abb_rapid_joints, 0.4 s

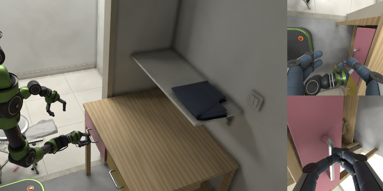R joints -44 3 61 54 47 133, 549 50 660, 81 11 -58, -57 -8 -82, 0, tips 0 3 140, 12 3 146, -12 2 145. L joints 5 -28 137 14 -56 170, 399 212 822, 25 -10 -96, 96 -6 26, 57, tips 0 38 146, 12 -37 147, -12 -37 147. Torso joints 547. Base. Camera 53 -1356 2104, 43 69 -58, 88 -46 10
T_ROB_R: MoveAbsJ [-44.2,2.5,61.4,54.3,46.9,133.0], vmax, fine, tool0;
T_ROB_R: g_MoveTo 0.0;
T_ROB_R: Set_thumb [0.0,2.8,140.3];
T_ROB_R: Set_index [11.5,3.3,145.5];
T_ROB_R: Set_middle [-11.5,2.1,145.5];
T_ROB_L: MoveAbsJ [5.3,-27.5,137.3,13.5,-56.2,170.3], vmax, fine, tool0;
T_ROB_L: g_MoveTo 57.1;
T_ROB_L: Set_thumb [0.0,37.6,145.7];
T_ROB_L: Set_index [11.5,-36.7,146.7];
T_ROB_L: Set_middle [-11.5,-36.6,146.5];
Set_torso [547.0];
Set_base [0.0,0.0,0.0];

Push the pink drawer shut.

T_ROB_R: MoveAbsJ [-43.6,3.2,60.8,53.7,46.6,133.5], vmax, fine, tool0;
T_ROB_R: Set_thumb [0.0,15.3,132.6];
T_ROB_R: Set_index [11.5,-13.1,136.9];
T_ROB_R: Set_middle [-11.5,-14.5,136.6];
T_ROB_L: g_MoveTo 57.4;
T_ROB_L: Set_thumb [0.0,37.8,145.7];
T_ROB_L: Set_index [11.5,-36.8,146.7];
T_ROB_L: Set_middle [-11.5,-36.5,146.6];
